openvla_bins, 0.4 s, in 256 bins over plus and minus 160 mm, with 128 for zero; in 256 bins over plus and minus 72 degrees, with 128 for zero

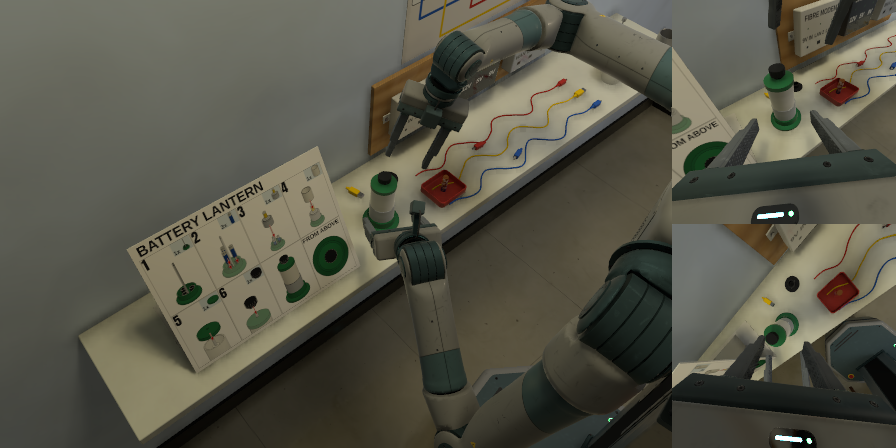R 153 -145 1252, -25 59 77, 94 32 6, 70. L 119 -7 1291, -13 -29 95, 99 -13 10, 96. Base. Camera 1123, 0 -61 -79

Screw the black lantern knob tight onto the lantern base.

141 123 124 129 115 125 139 128 128 128 128 128 128 192 128 128 128
